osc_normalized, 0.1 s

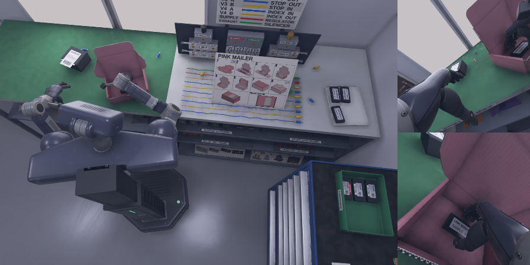R 541 16 886, 0 1 -100, 99 13 0, 59, tips 15 10 124, 21 84 126, 4 84 126, -13 84 122, -27 86 110. L 448 310 989, 26 -6 -96, -94 20 -26, 96, tips 14 12 123, 21 -106 124, 4 -106 125, -12 -107 122, -28 -103 103. Base. Camera -323 -322 2140, 38 -4 -92, -12 -99 -1

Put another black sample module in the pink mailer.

[-0.023, -0.039, 0.115, 0.003, -0.029, -0.014, -0.22, 0.000, 0.000, 0.000, 0.000, 0.000, 0.000, 0.000, 0.000, 0.000, 0.000, 0.000, 0.000, 0.000, 0.000, 0.000, 0.000, 0.000, 0.000, 0.000, 0.000, 0.000, -1.00, 0.000, 0.000, 0.000, 0.000, 0.000, 0.000, 0.000, 0.000, 0.000, 0.000, 0.000, 0.000, 0.000, 0.000, 0.000, 0.000, 0.000, 0.000]
